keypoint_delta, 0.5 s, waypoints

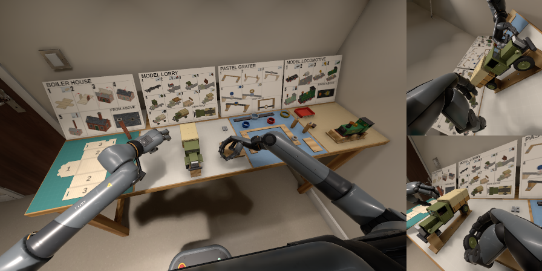R 98 553 390, -68 65 -36, -42 6 91, 32, tips 16 19 123, 25 67 125, 6 67 125, -14 42 56. L -187 500 408, 0 83 56, -69 41 -60, 51, tips 17 -13 124, 27 -81 125, 6 -80 124, -13 -40 66. Base. Camera 609, 0 74 67, 100 0 0

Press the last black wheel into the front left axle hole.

R486552471425389527452405501t502519496i499489497m500490497r500500500 L500500500497502497503498502t500500500i500499500m500500500r500500500 B500500500
